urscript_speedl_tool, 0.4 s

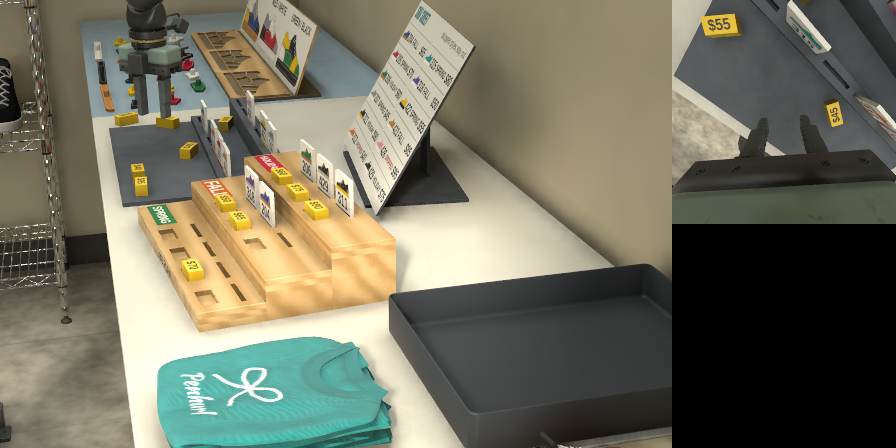R -350 530 2027, 0 100 0, 87 0 -49, 42. Base. Camera 612, -1 35 94, 100 2 0

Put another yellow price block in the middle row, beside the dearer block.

speedl(in_tool([0.139, -0.194, 0.032, 0.01, 0.00, 0.34]), a=5)
rq_move(158)
set_base([0.000, 0.000, 0.000])
